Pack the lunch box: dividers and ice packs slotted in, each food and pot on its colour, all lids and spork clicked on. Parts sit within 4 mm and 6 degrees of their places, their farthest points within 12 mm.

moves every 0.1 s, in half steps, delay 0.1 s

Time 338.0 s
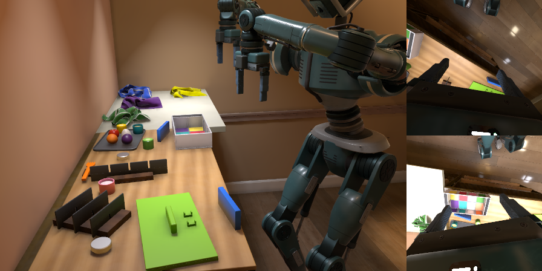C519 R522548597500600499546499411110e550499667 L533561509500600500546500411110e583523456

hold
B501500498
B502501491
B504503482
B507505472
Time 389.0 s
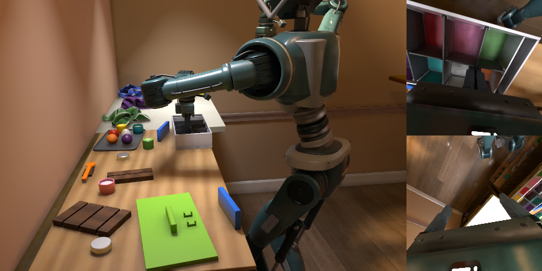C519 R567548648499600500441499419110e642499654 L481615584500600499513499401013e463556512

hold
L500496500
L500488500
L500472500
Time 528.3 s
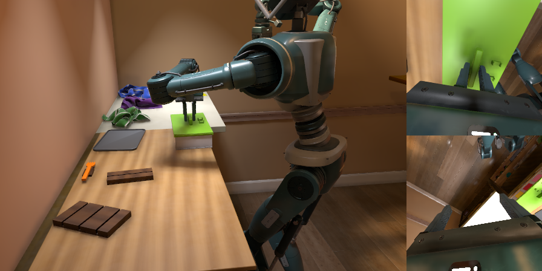C519 R564548657499600500443499418110e639499665 L483602600500600499599500514022e466556527

L497436494
L483434481
L463452460
L445474439500500500505
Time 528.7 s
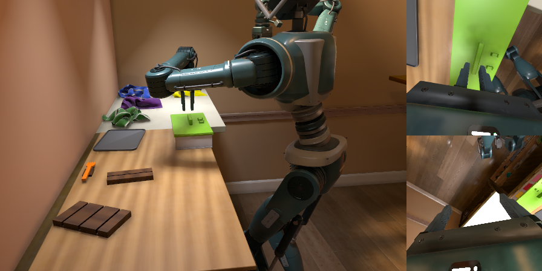C519 R564548657499600500443499418110e639499665 L477590594500600499599500514022e465550523

L433492425e495486416
L427500419
L427500419500502500500
L427500419
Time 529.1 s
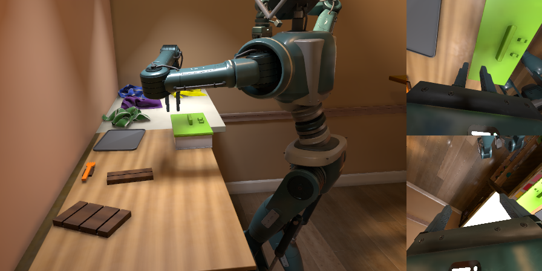C519 R564548657499600500443499418110e639499665 L464590579500600500599500513027e464548505

L427500419
L427502419
L425500418
L425500418
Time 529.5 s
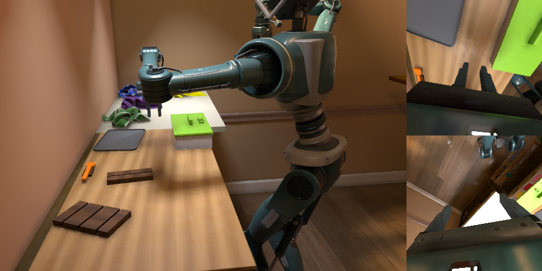C519 R564548657499600500443499418110e639499665 L446590559500600500599500513027e467547490

L425500418
L427500419
L427500419
L425500418
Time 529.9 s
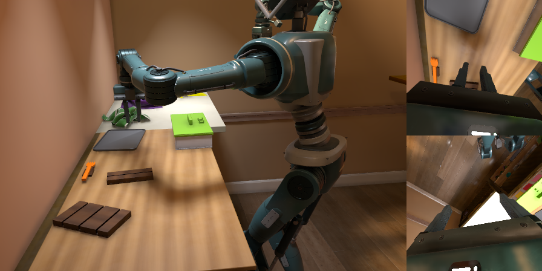C519 R564548657499600500443499418110e639499665 L430590541501600500599499513027e471546481

L425500418
L425500418499502502500
L425500418
L427504422
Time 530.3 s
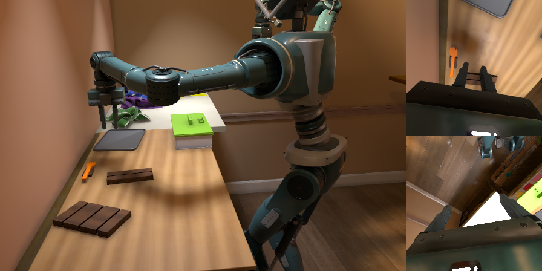C519 R564548657499600500443499418110e639499665 L414590524500600500599500512027e472546478

L430510425
L443530439
L463556460
L481564480
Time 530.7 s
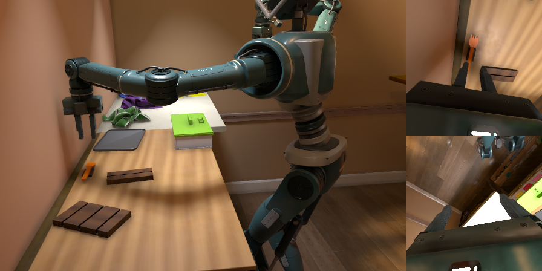C519 R564548657499600500443499418110e639499665 L404598512501600500599500512027e471547480

L492550493
L497528501500500500500
L499512502
hold
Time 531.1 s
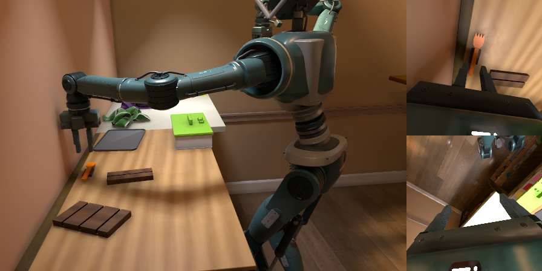C519 R564548657499600500443499418110e639499665 L403604512500600500599500512027e471549481

hold
hold
L502508501
L502520501
L500538500
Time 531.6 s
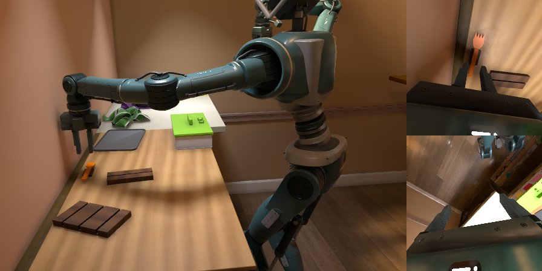C519 R564548657499600500443499418110e639499665 L403606512500600499599500512027e471550481

L500552500
L500556500
L500552500
L500538500
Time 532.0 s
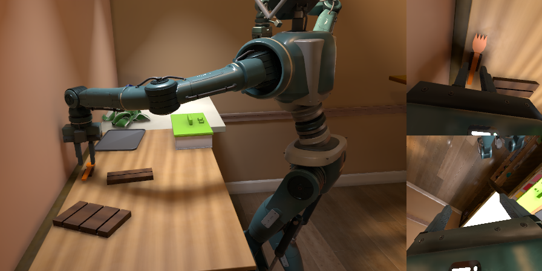C519 R564548657499600500443499418110e639499665 L403618512500600499599500512027e471554482

L500526500
L500512500
L500504500
hold
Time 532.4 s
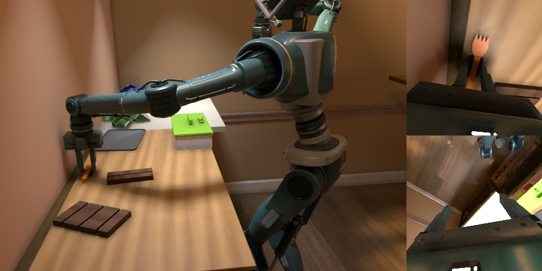C519 R564548657499600500443499418110e639499665 L403620512500600499599500512027e471555483

L500500500500500500473
L500500500
hold
hold
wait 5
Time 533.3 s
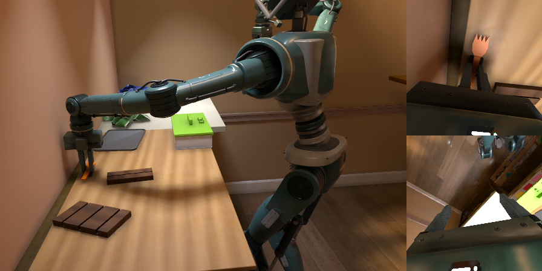C519 R564548657499600500443499418110e639499665 L403620512500600499599500512012e471555483

hold
L500488500
L500472500
L500446500e501476491
L500422500e498468492
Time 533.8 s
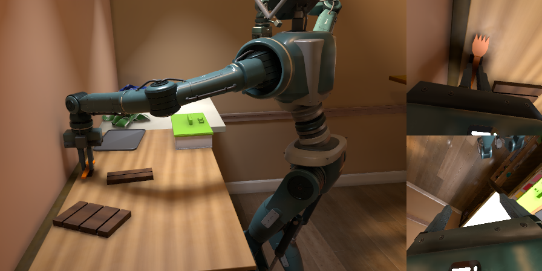C519 R564548657499600500443499418110e639499665 L403614512500600499599500512012e471552481

L500406500e500466493
L505404503e499468495
L520422518
L536448534
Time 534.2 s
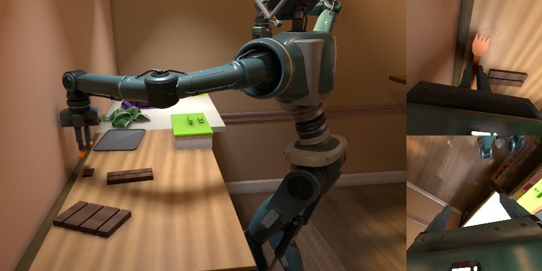C519 R564548657499600500443499418110e639500665 L405595513500600500599500512012e472546480

L554474554
L570492568
L576500573
L576500573
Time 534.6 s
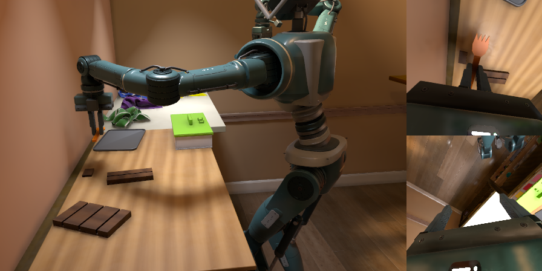C519 R564548657499600500443499418110e639499665 L418592526500600499599500512012e473546476

L576500576
L576500576
L575502575
L576502573
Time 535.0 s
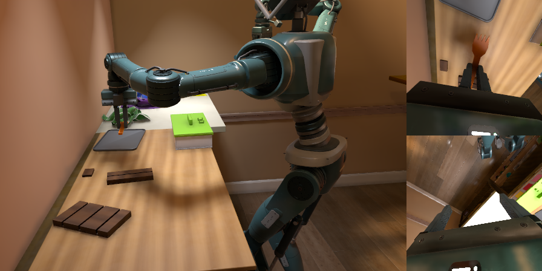C519 R564548657499600500443499418110e639499665 L434592542500600499599500512012e472547479

L576500573
L575498575500498500500e483500538
L575500575e481500545
L575500575e481504554
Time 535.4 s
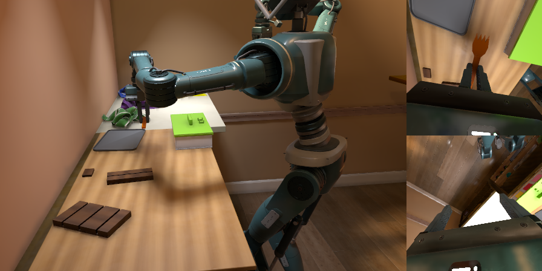C519 R564548657499600500443499418110e639499665 L451592559499600499599501513012e469547487

L574500572e481506561
L576500573e483508562
L576500573501500498500e485506567
L575500575
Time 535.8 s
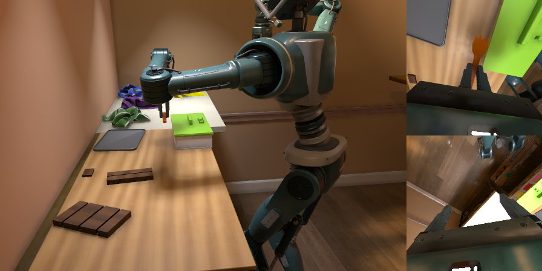C519 R564548657499600500443499418110e639499665 L465592572500600499599500513012e465549501

L573498574
L575498575
L576500573
L572504571
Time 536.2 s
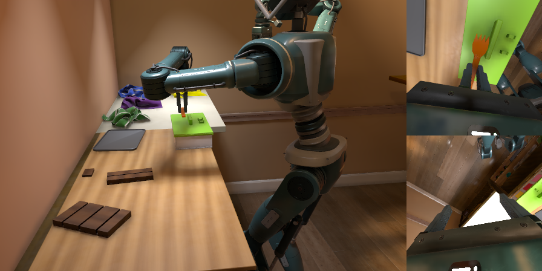C519 R564548657499600500443499418110e639499665 L481592588500600499599500513012e464550519

L563518564
L549532551
L530534529
L512528511
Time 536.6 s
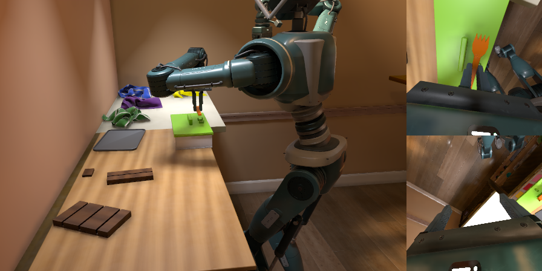C519 R564548657499600500443499418110e639499665 L494597601500600499599500513012e467553532

L502516501
L500506500
hold
L500500500500498500500
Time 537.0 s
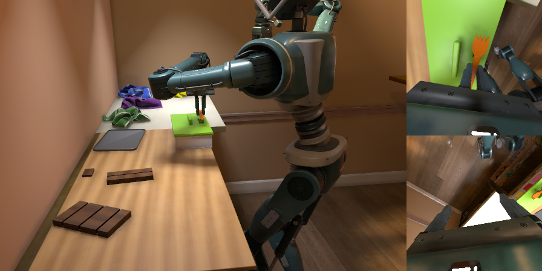C519 R564548657499600500443499418110e639499665 L494599601500600499599500513012e467554532

hold
L500500500500500500500
L500502500
L500506500
L500512500
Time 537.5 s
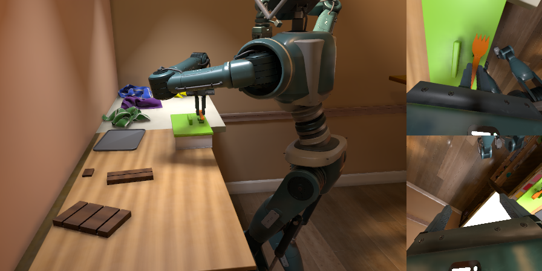C519 R564548657499600500443499418110e639499665 L494600601500600499599500514012e467554532

L500516500
L500516500
L500514500
L500514500
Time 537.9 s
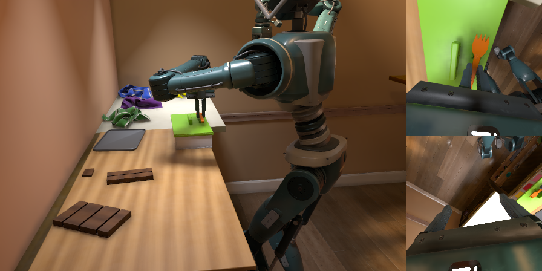C519 R564548657499600500443499418110e639499665 L494603601500600499599500514012e467556532

hold
hold
L500500500
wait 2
L500506500
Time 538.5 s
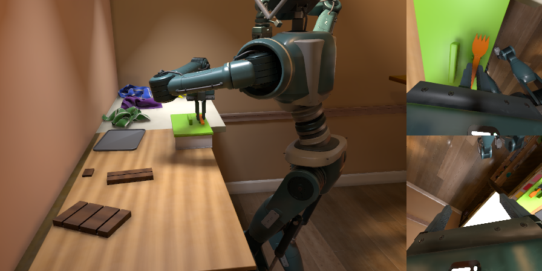C519 R564548657499600500443499418110e639499665 L494604601500600499599500514012e467556532

L500512500
L500518500
L500524500
L500530500
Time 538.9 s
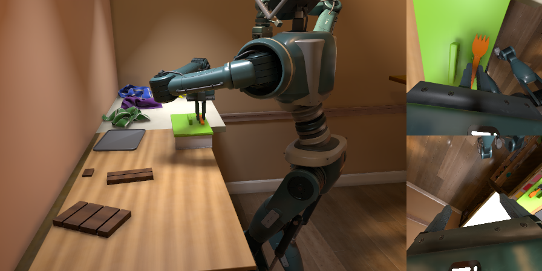C519 R564548657499600500443499418110e639499665 L494605601500600500599500514012e467557532

L500534500
L500536500
hold
hold
L500526500
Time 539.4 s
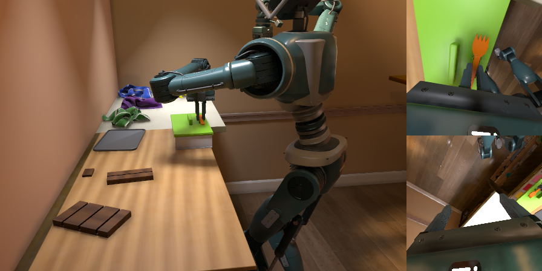C519 R565548656499600500443499418110e639499665 L494605601499600500599501514012e467557532

L501516498
L501506498
L501498498
L500496500
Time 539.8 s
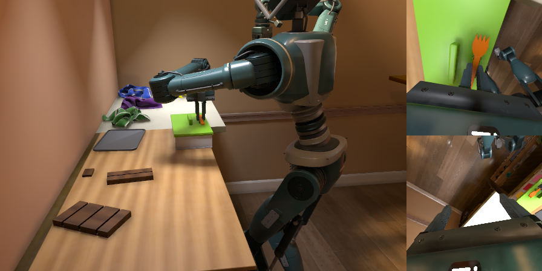C519 R564548657499600500443499418110e639500665 L494605601500600500599500514012e467557532

hold
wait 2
L501496498498500499510
hold
hold
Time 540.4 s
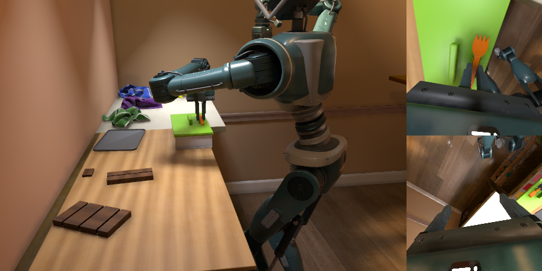C519 R564548657499600500443499418110e639499665 L494604601500600500599500514017e467556532

L500500500
L500500500500500500500
L500490500
L500476500
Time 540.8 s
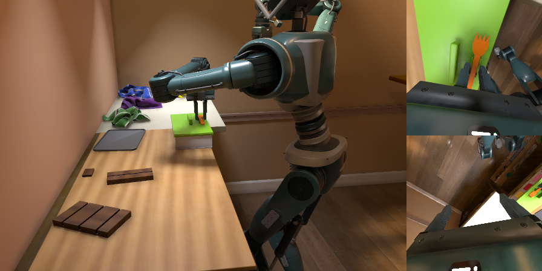C519 R564548657499600500443499418110e639499665 L494603601500600500599500514022e467556532

L500454500
L500434500
L500416500e494434506
L500408500500500500540e494414503
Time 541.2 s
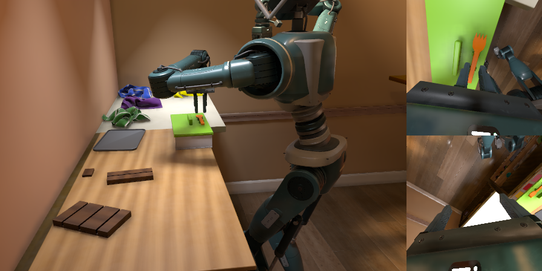C519 R564548657499600500443499418110e639499665 L494593601500600500599500514022e466548533

L501412498500500500540e498416499
L501424498498500499540e503426499
L498446499498500499540e504448500
L500466500500500500540
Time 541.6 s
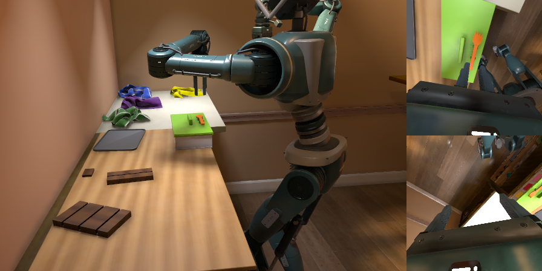C519 R564548657499600500443499418110e639499665 L494574601500600500599500514032e466532533

L500484500500500500540
L500494500500500500539
hold
hold
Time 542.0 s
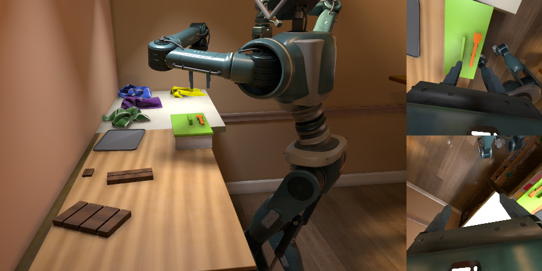C519 R564548657499600500443499418110e639499665 L494571601500600500599500514063e467531533

hold
hold
hold
hold
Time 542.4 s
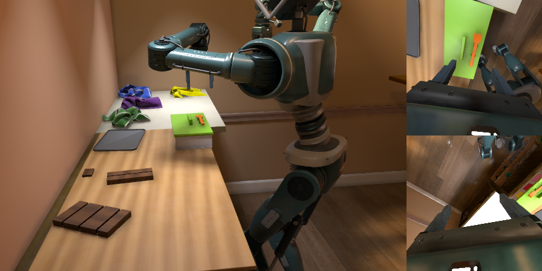C519 R564548657499600500443499418110e639499665 L494572601500600500599500514080e467531533

hold
hold
hold
hold
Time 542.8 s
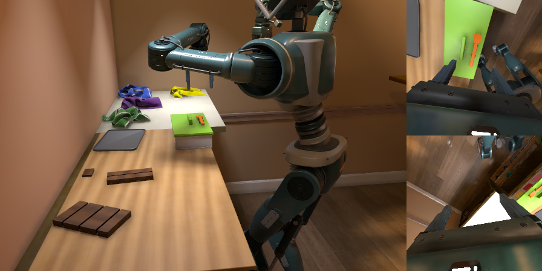C519 R564548657499600500443499418110e639499665 L494572601500600500599500514080e467531533

hold
hold
hold
hold
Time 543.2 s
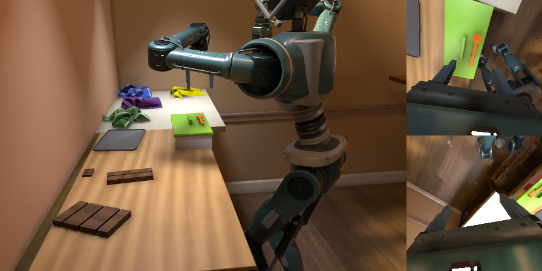C519 R564548657499600500443499418110e639499665 L494572601500600500599500514080e466531533

done
